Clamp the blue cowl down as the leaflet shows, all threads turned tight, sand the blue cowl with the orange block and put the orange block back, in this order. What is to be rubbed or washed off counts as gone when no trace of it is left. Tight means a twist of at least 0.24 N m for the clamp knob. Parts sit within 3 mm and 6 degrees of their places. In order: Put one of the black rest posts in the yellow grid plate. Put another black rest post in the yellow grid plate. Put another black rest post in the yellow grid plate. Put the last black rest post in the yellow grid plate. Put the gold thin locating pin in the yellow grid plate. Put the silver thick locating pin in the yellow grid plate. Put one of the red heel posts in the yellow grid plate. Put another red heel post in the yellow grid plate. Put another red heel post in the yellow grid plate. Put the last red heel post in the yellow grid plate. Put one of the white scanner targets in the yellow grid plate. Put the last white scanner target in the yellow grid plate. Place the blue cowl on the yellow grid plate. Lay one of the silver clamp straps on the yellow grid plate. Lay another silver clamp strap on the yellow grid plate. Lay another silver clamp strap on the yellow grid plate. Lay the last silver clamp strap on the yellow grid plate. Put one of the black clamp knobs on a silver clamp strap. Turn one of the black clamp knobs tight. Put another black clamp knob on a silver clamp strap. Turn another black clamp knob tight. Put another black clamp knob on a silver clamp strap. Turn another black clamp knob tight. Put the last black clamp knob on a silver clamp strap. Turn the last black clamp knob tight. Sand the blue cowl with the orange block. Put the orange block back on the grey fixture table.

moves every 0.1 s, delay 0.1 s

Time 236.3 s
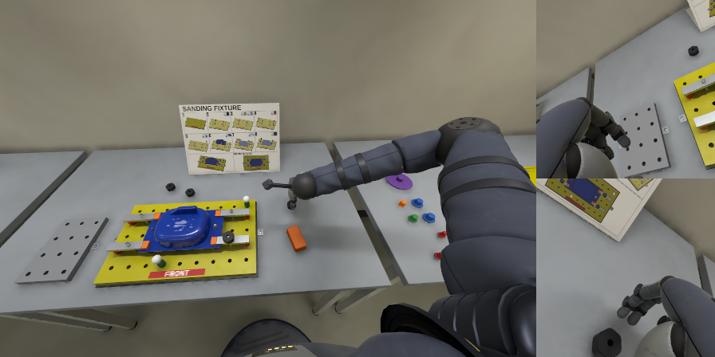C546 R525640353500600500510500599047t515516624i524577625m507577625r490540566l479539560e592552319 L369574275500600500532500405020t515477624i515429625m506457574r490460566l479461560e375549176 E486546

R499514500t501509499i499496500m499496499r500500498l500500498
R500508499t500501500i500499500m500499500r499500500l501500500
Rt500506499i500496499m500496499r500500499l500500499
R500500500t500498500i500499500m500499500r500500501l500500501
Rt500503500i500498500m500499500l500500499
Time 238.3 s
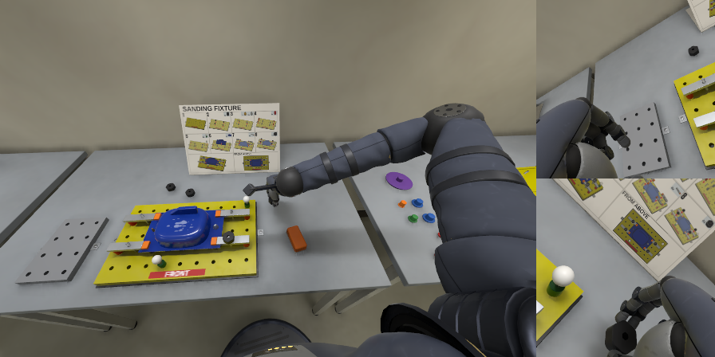C546 R502628346500600500473500596029t515526624i524570625m506570625r490541558l479539553e580543323 L369575275500600500532500405020t515477624i515429625m506457574r490460566l479461560e375550175 E486546

R461484488500483501500
R460485488500484501500r499501499l500501499e474488504
R460487488500484500500
R461491488500483500500
R463496489500484501500r500502499l500501499
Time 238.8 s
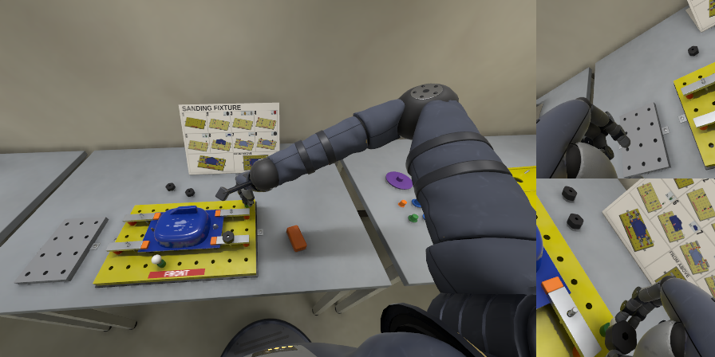C546 R478619339501600500441500581029t515526624i524570625m506570625r490542556l478541551e566538326 L369574275500600500532500405020t515477624i515429625m506457574r490460566l479461560e375550176 E486546

R475506492500488501500
R488514496500493500500e487506502
R496511499500497500500e493503501
Re501504501
R500500500500500501500
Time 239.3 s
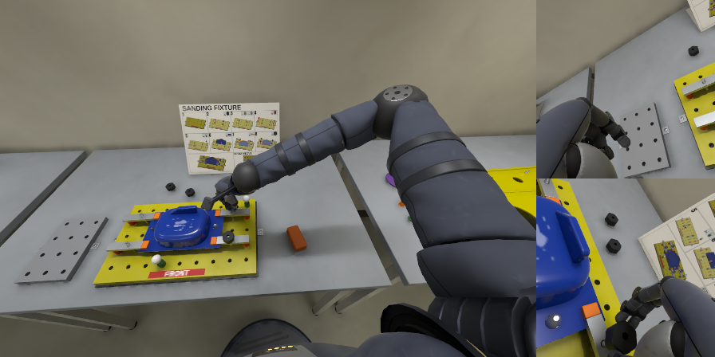C546 R470623337501600500432501573029t515526624i524570625m506570625r490543556l478542550e560540327 L369574275500600500532500405020t515477624i515429625m506457574r490460566l479461560e375550176 E486546

hold
hold
R501502500
R501504499501500501500
R501505499
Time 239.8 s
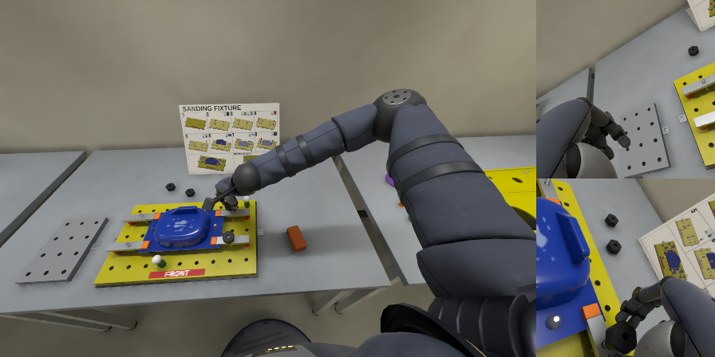C546 R470624337499600500432499573029t515526624i524570625m506570625r490543556l478542550e561542327 L369575275500600500532500405020t515477624i515429625m506457574r490460566l479461560e375550176 E486546

R501505499
R500506499
R500505500
hold
hold
